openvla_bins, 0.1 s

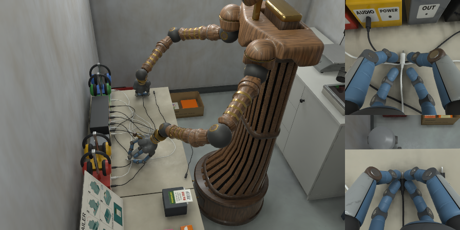R -232 -172 2357, -8 36 93, 79 60 -16, 16, tips 0 -18 178, 17 0 178, 3 17 177, -17 -3 177. L -232 244 1824, -70 58 42, -55 -81 20, 34, tips 0 27 179, 26 0 179, 0 -27 179, -27 0 179. Base. Camera 1381, 1 -77 -63

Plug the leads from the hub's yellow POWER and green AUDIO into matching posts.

128 128 127 128 128 128 19 128 128 128 128 128 128 128 128 128 128 128 128 128 128 128 128 128 128 44 128 128 128 128 128 128 128 128 128 128 128 128 128 128 128
